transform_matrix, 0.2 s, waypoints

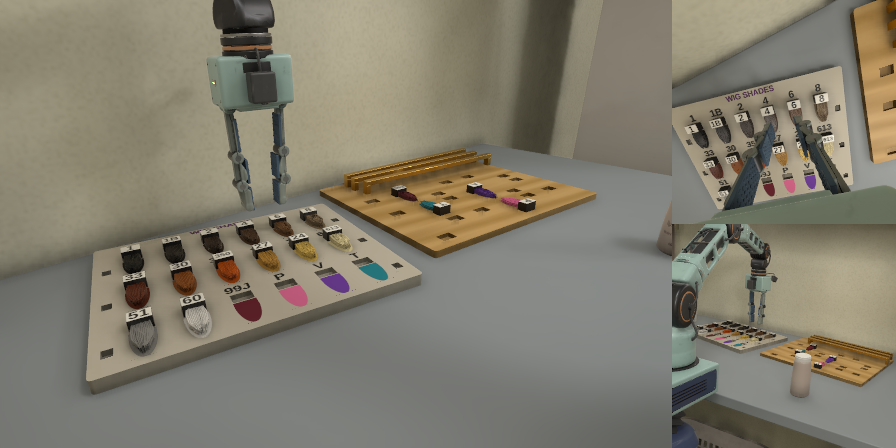R 670 139 83, 1 0 -100, -17 -99 0, 36. Base. Camera 156 405 275, 73 -56 -40, -62 -78 -4
matrix: 0.985 -0.170 0.007 0.670 -0.170 -0.985 -0.002 0.139 0.008 0.000 -1.000 0.083; gripper: 0.036
base: 0.000 0.000 0.000

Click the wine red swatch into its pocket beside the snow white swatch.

matrix: 0.980 -0.201 -0.001 0.686 -0.201 -0.980 0.002 0.092 -0.002 -0.002 -1.000 0.083
